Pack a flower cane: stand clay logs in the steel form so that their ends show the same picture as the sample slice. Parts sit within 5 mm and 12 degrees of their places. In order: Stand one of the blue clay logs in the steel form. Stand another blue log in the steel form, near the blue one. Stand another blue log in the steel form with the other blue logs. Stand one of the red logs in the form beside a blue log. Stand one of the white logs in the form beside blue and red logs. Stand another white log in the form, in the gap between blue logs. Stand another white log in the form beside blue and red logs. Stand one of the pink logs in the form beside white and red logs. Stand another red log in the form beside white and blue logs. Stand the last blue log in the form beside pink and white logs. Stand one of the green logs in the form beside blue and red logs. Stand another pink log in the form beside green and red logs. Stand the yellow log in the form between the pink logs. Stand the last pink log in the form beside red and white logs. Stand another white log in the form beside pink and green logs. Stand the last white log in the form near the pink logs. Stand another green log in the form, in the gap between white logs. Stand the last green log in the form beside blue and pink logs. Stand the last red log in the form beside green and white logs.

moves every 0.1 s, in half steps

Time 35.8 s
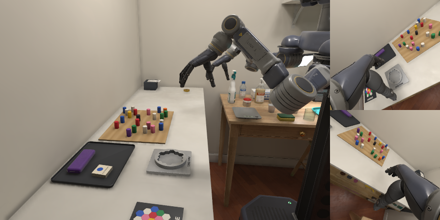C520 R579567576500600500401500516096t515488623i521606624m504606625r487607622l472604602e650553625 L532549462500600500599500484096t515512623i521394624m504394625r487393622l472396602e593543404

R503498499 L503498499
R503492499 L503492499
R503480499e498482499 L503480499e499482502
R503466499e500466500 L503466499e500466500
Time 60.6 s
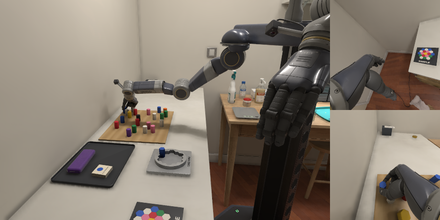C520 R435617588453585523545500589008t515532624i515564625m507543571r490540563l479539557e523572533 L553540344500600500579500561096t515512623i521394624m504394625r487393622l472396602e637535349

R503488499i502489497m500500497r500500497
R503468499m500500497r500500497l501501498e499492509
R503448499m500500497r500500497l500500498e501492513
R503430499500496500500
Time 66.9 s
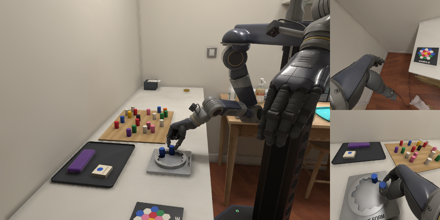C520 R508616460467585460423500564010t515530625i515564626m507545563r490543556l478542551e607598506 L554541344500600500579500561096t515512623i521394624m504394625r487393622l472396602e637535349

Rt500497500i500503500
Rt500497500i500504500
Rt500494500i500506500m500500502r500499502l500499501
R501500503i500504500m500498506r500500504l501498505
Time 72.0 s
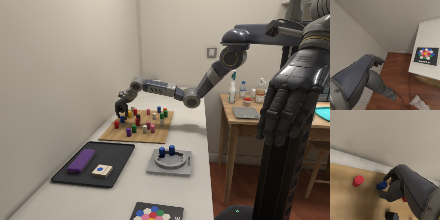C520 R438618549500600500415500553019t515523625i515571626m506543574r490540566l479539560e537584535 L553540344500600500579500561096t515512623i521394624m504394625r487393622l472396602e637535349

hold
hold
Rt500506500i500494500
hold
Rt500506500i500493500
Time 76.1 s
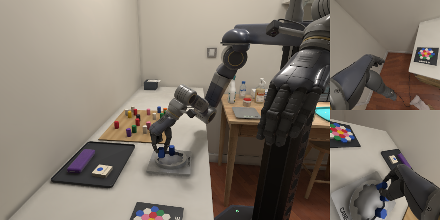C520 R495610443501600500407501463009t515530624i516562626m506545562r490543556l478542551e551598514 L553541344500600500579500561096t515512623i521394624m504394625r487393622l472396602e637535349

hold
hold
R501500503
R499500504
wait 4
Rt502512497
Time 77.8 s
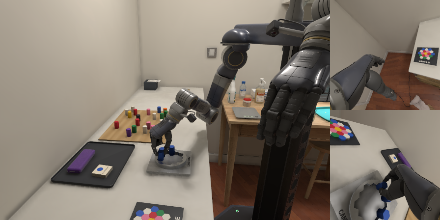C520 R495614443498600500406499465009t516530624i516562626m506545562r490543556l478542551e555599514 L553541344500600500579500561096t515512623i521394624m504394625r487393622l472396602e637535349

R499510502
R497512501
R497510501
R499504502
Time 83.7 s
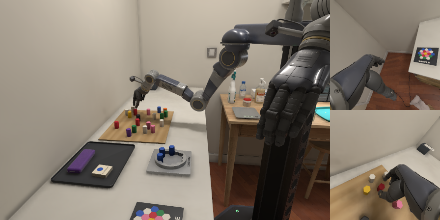C520 R454609578473596489462500592020t515523624i515571626m507543574r490541566l479539559e548590537 L553540344500600500579500561096t515512623i521394624m504394625r487393622l472396602e637535349

hold
hold
R501510506500498500500
R500522507500496500500
R501528506
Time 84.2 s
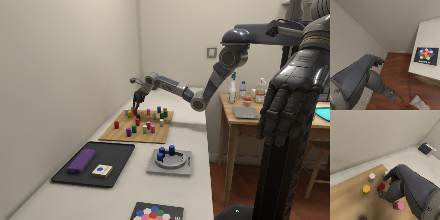C520 R453612579473596489460500592020t515523625i515571626m507543574r490541566l479539559e549590537 L553540344500600500579500561096t515512623i521394624m504394625r487393622l472396602e637535349

R502528501
R503524499
R503518499
hold
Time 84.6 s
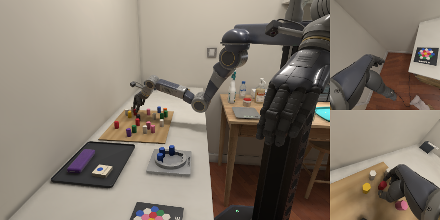C520 R454618579473596488460500592020t515523625i515571626m507543574r490541566l479539559e550591535 L553541344500600500579500561096t515512623i521394624m504394625r487393622l472396602e637535349

R502502501
hold
hold
Rt500505500i500494500
hold
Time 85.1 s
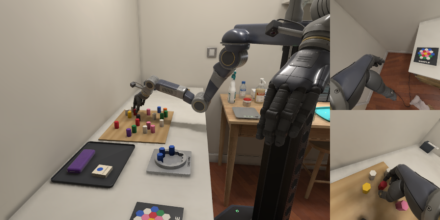C520 R453618579473596489460500592016t515525625i515568626m507543574r490541566l479539559e550591535 L553540344500600500579500561096t515512623i521394624m504394625r487393622l472396602e637535349

Rt500505500i500493500
Rt499505500i500493500
Rt499504500i500493500
Rt500500499i500497499
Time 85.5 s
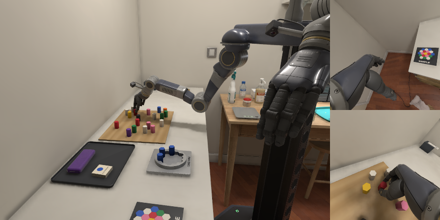C520 R453618579473596489460500592010t515529625i515562627m507543574r490541566l479539559e550591535 L553540344500600500579500561096t515512623i521394624m504394625r487393622l472396602e637535349

Rt501505498i501494497m500500499
Rt502510497i502490496m500500497r500500497l500500498
R503496499t502513497i502489497
R503478499t501513497m500500497l501500497
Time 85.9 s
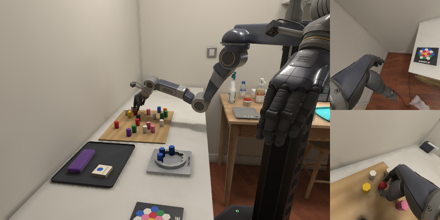C520 R454617579473596488460500592009t516529624i516561625m507544572r490541563l479539557e550591535 L553540344500600500579500561096t515512623i521394624m504394625r487393622l472396602e637535349

R502460501m500500497r500500497
R501440498t500511497m500500497l501500498
R506430492500498500500t501511497m500500497r500500497l500500498e486486517
R514440464500494500500e499498504
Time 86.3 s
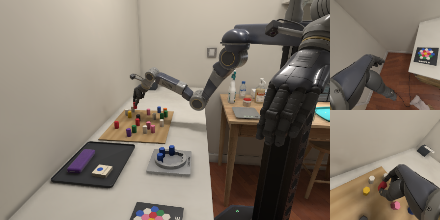C520 R454604578473596489459499591009t515530624i516562626m507544568r491540560l479540555e547589538 L553541344500600500579500561096t515512623i521394624m504394625r487393622l472396602e637535349

R526462431500492500500i501488496m500500497r500500497l500500498e513514484
R533482409500492500500e523524469
R537494404500492500500m500500497r499501498l500501498e528528465
R535500403498490499500 L503500499
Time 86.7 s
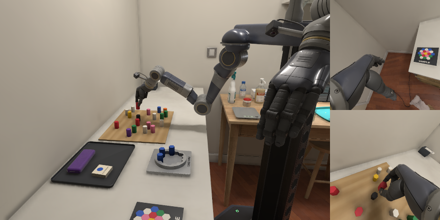C520 R461601558473596487454499589009t515529624i515561626m507544565r490541558l479540553e552594532 L553541344500600500579500561096t515512623i521394624m504394625r487393622l472396602e637535349

R536500402498490499500m500501497r499501498l500501499
R536500402500490500500
R536500402500488500500
R535500403498488499500r500502499l500501499
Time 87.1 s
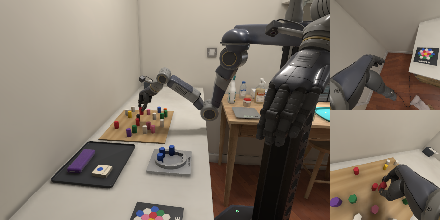C520 R469601536474596485447499585009t515529624i515561626m507545563r490541556l478541552e559599524 L553541344500600500579500561096t515512623i521394624m504394625r487393622l472396602e637535349

R535500403498488499500
R535500403498488499500e523508479
R535500403498488499500e521506483
R536500406500488500500e515506481
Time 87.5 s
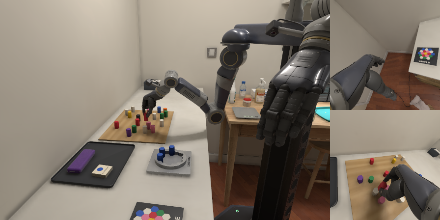C520 R476601515476596483439499579009t515529624i515561626m507545563r490543556l478542551e564601518 L553541344500600500579500561096t515512623i521394624m504394625r487393622l472396602e637535349

R536500406500488500500
R535500403498488499500
R535500403498488499500
R534500405500490500500
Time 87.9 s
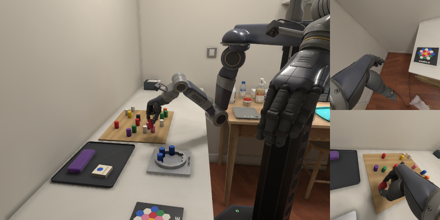C520 R484601493478596481433499574009t515529624i515561626m507545563r490543556l478542551e566602514 L553541344500600500579500561096t515512623i521394624m504394625r487393622l472396602e637535349

R534498405500490500500
R534498405498488499500
R534500405498488499500e463492495
R536500406500490500500
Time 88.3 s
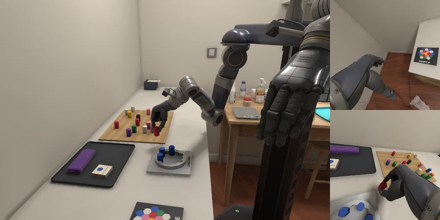C520 R492601471479596479427499568009t515529624i515561626m507545563r490543556l478542551e561601513 L553541344500600500579500561096t515512623i521394624m504394625r487393622l472396602e637535349

R534500408500492500500
R533500409498492499500
R531500417498492499500
R525502433498492499500
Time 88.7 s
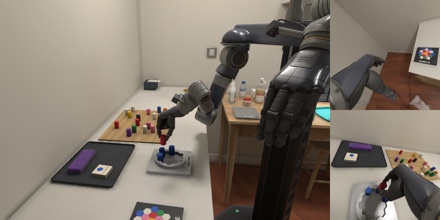C520 R499601452480596478423499564009t515529624i515561626m507545563r490543556l478542551e552599507 L553541344500600500579500561096t515512623i521394624m504394625r487393622l472396602e637535349

R520506448
R513514470
R506518487500498500500
R501512498
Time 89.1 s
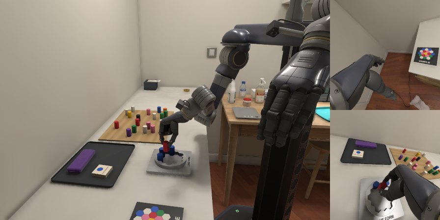C520 R501604446481596478422499563009t515529624i515561626m507545563r490543556l478542551e550598503 L553541344500600500579500561096t515512623i521394624m504394625r487393622l472396602e637535349

hold
hold
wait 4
R499500504
hold
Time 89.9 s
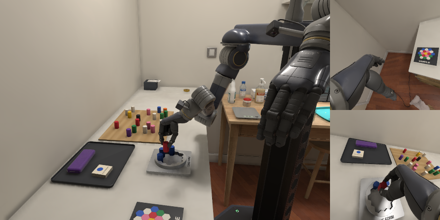C520 R500605446481596477422499562009t515529624i515561626m507545563r490543556l478542551e551598504 L553541344500600500579500561096t515512623i521394624m504394625r487393622l472396602e637535349

hold
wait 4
R501500503
R501506503
R498510503500502500500
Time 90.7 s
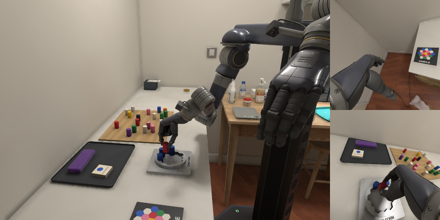C520 R500606446481596477422499563009t515529624i515561626m507545563r490543556l478542551e551598504 L553541344500600500579500561096t515512623i521394624m504394625r487393622l472396602e637535349

R498510503
R501510503
R502510501
R502510501
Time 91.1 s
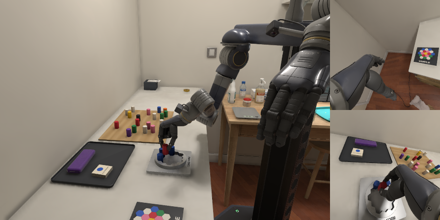C520 R500608446481596478422499563009t515529624i515561626m507545563r490543556l478542551e552599504 L553541344500600500579500561096t515512623i521394624m504394625r487393622l472396602e637535349

R501510503
R501510503
R502510501
R502510501
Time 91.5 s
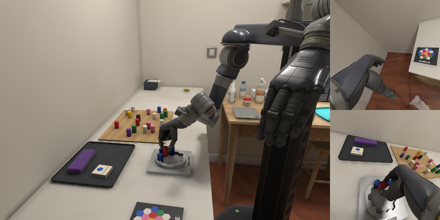C520 R500610446481596478422499563009t515529624i515561626m507545563r490543556l478542551e554600505 L553541344500600500579500561096t515512623i521394624m504394625r487393622l472396602e637535349

R501510503
R501510503
R501510503
R501510503
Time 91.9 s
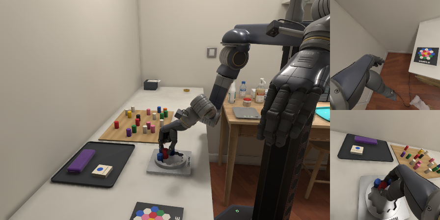C520 R500613446481596478422499563009t515529624i515561626m507545563r490543556l478542551e556600506 L553541344500600500579500561096t515512623i521394624m504394625r487393622l472396602e637535349

R503510502
R502510501
R499510502
R499510502
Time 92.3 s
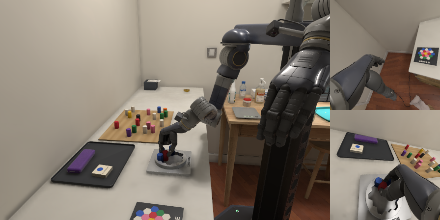C520 R500615446481596478422499563009t515529624i515561626m507545563r490543556l478542551e557601506 L553541344500600500579500561096t515512623i521394624m504394625r487393622l472396602e637535349

R501508503
R501506503
hold
hold
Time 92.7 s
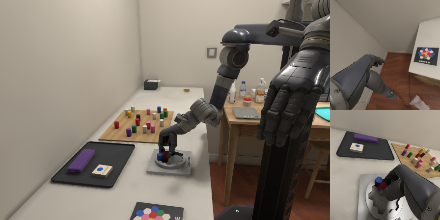C520 R500617446481596478422499563009t515529624i515561626m507545563r490543556l478542551e558601506 L553541344500600500579500561096t515512623i521394624m504394625r487393622l472396602e637535349

R502500501t501510497i502489496
Rt501505499i501495499
Rt500501500i500501500
Rt500499500i500502500
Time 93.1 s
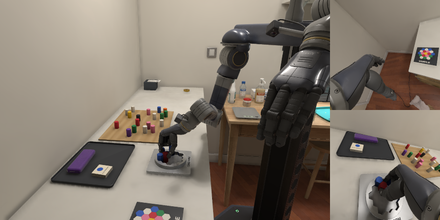C520 R500617446481596478422499563011t515528624i515563626m507545563r490543556l478542551e558601506 L553541344500600500579500561096t515512623i521394624m504394625r487393622l472396602e637535349

Rt500497500i500503500
Rt500496500i500503500
Rt500496500i499505500m500499503r500498502l500499502
Rt500499500m500500504r500499504l501498503
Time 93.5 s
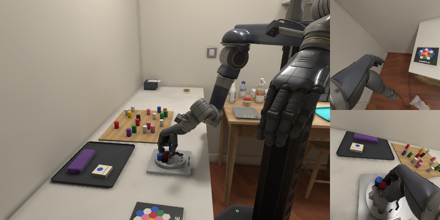C520 R500617446481596478422499563017t515524624i515567626m507544564r490542557l478541552e558601506 L553541344500600500579500561096t515512623i521394624m504394625r487393622l472396602e637535349

Rm499500507r500497505l501498505
Rm500498505r500499506l500499503
Ri500501500m500499506r500500504l500500502
R501486503m500499504r500500504l500500502
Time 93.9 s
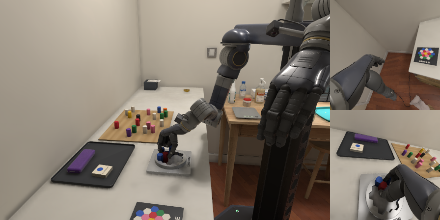C520 R500616446481596478422499563016t515525624i515569626m507543571r490541563l478540556e558601506 L553541344500600500579500561096t515512623i521394624m504394625r487393622l472396602e637535349

R499466504r500500502
R496450514m500501502r500500502e467488495
R490442529501502498500i500499500l501500502
R483456556504504498500r500500501
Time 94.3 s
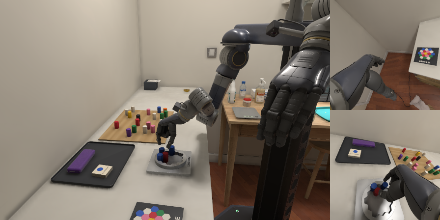C520 R498606450481596479423499564017t515525624i515569626m507543574r490540565l479539558e553599506 L553541344500600500579500561096t515512623i521394624m504394625r487393622l472396602e637535349

R472480582504506498500
R466494599502508497500
R465498604502508497500
R465500604504510498500
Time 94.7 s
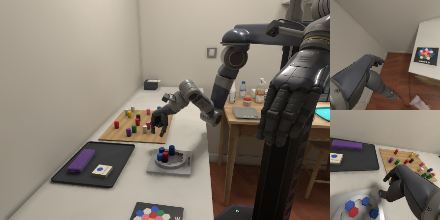C520 R491604472483597482427500568017t515525624i515569626m507544574r490540566l479539559e559601511 L553541344500600500579500561096t515512623i521394624m504394625r487393622l472396602e637535349

R464500601505510496500e518502519
R464500601505510496500e508500520
R465500604505510496500
R466498602505510496500
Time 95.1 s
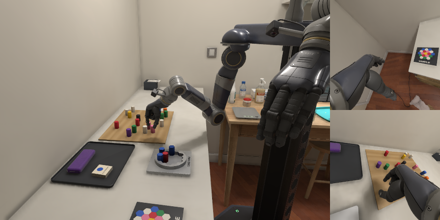C520 R483605494485598486432500573017t515525624i515569626m507544574r490540566l479539559e563601515 L553541344500600500579500561096t515512623i521394624m504394625r487393622l472396602e637535349

R464498601505510496500
R463500603505510496500
R466498602505510496500
R466498602505510496500e473488530
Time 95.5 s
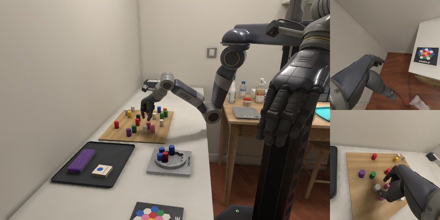C520 R475604517488599490438500578017t515525624i515569626m507544574r490540566l479539559e560600518 L553541344500600500579500561096t515512623i521394624m504394625r487393622l472396602e637535349

R464498601505510496500e470484535
R466498602505512496500
R466498602503512495500
R466498602503510495500
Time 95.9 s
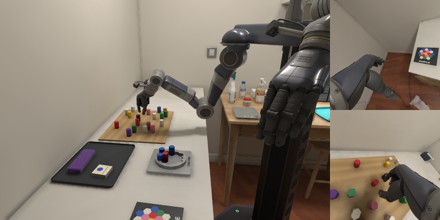C520 R466604540492599494444500583017t515525624i515569626m507544574r490540566l479539559e553596526 L553541344500600500579500561096t515512623i521394624m504394625r487393622l472396602e637535349

R464498601505510496500
R464500601505510496500e467470538
R466498602503510495500e465466542
R466498602503508495500e463464538
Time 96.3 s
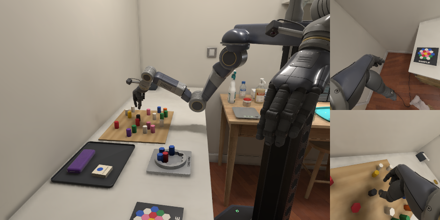C520 R458605562496600497451501587017t515525624i515569626m507544574r490540566l479539559e545590534 L553541344500600500579500561096t515512623i521394624m504394625r487393622l472396602e637535349

R464498601504508498500e462460535
R466498599504508498500e464456533
R468498596504508498500e462450532
R473500585504508498500e465452527
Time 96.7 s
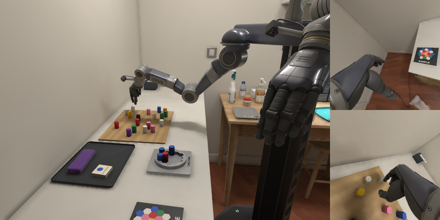C520 R451605584499600499456501590017t515525624i515569626m507544574r490540566l479539559e537580542 L553540344500600500579500561096t515512623i521394624m504394625r487393622l472396602e637535349

R477504571e471460522
R484512547503502499500
R492522523
R497520508
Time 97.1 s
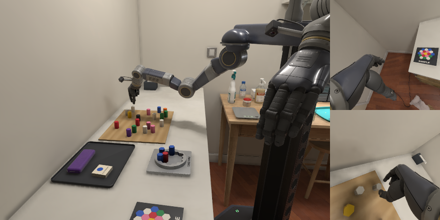C520 R447609593500600500457500590017t515525624i515569626m507544574r490540566l479539559e532573545 L553541344500600500579500561096t515512623i521394624m504394625r487393622l472396602e637535349

hold
hold
hold
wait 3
R504498498
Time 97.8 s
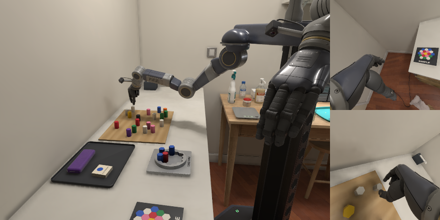C520 R447609593500600500457500590017t515525624i515569626m507544574r490540566l479539559e533574545 L553541344500600500579500561096t515512623i521394624m504394625r487393622l472396602e637535349

R505498496
hold
R503498499
hold
R502500501t500498500i500502500
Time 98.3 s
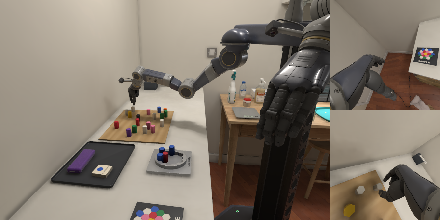C520 R447609593500600500457500590017t515525624i515569626m507544574r490540566l479539559e533574545 L553541344500600500579500561096t515512623i521394624m504394625r487393622l472396602e637535349

R502510501500502500500
R501522503
R502528501500502500500
R503528499
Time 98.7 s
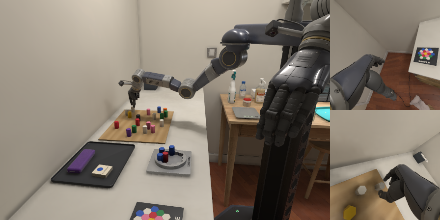C520 R447614593500600500459500591020t515523624i515571626m507544574r490540566l479539559e533574544 L553541344500600500579500561096t515512623i521394624m504394625r487393622l472396602e637535349

R503522499
R504516501
R502508501
hold
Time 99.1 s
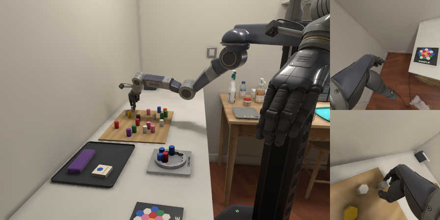C520 R447618594500600500459500591020t515523624i515571626m507544574r490540566l479539559e533575543 L553541344500600500579500561096t515512623i521394624m504394625r487393622l472396602e637535349

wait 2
Rt500505500i500494500
hold
Rt500505500i500494500
Rt500504500i501493500
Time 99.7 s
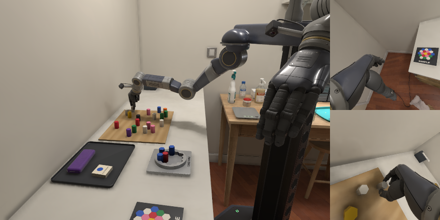C520 R447618594500600500459500591012t515528624i515565626m507544574r490540566l479539559e533575543 L553541344500600500579500561096t515512623i521394624m504394625r487393622l472396602e637535349

Rt500504500i501493500
Rt500499500i500497499
Rt500504499i500495498
Rt501510497i501491497m500500497r500500497l500500498
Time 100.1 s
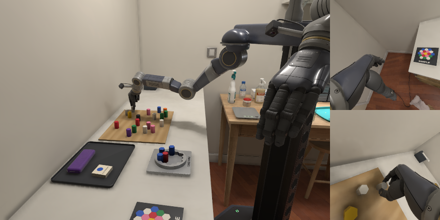C520 R447618594500600500459500591011t515527625i515562626m507544574r490540566l479539559e533575543 L553541344500600500579500561096t515512623i521394624m504394625r487393622l472396602e637535349

R503494499t501513496i502489496
R503478499i502490497m500500497r500500497l501500497
R503456499t501512497i502489497m500500497r500500497
R503436499500498500500m500500497l501501498
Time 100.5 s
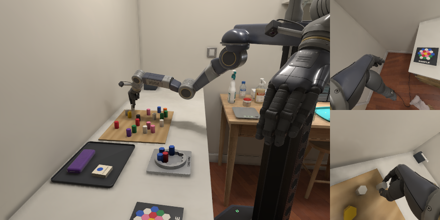C520 R447613593500600500459500591009t515529624i516562625m507544571r490540562l479540556e532574544 L553541344500600500579500561096t515512623i521394624m504394625r487393622l472396602e637535349

R507430490500494500500m500500497r500500497l500500498
R516444458500486500500
R527464427500480500500i501488496m500500497r500501497l500500498e528534490
R532482408500476500500e537544484
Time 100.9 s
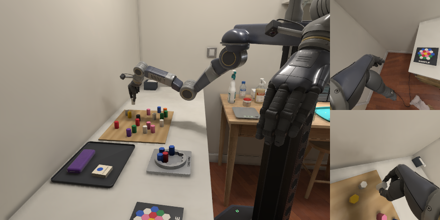C520 R450601585500600501450499587009t515530624i516562626m507544567r490540559l479540554e535577543 L553540344500600500579500561096t515512623i521394624m504394625r487393622l472396602e637535349

R533494402498474499500
R534500401498472499500m500500497r500501498l500501498
R536500399498470499500
R536502399498470499500
